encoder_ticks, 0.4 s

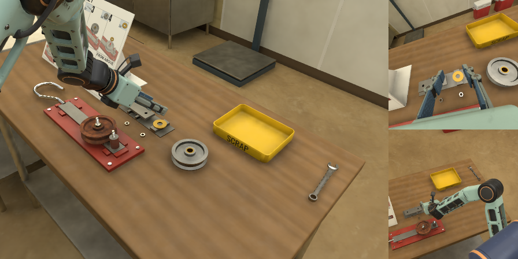R joints 8 37 43 119 -116 43 -55, 607 192 96, 74 -1 -68, -3 -100 -2, 56. Torso joints 376. Base. Camera 129 -385 619, 58 51 -63, 69 -72 6
2136,2474,2535,3402,725,2533,1425,56,376,0,0,2048

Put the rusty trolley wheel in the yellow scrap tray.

1998,2462,2580,3401,940,2744,1495,113,375,0,0,2048
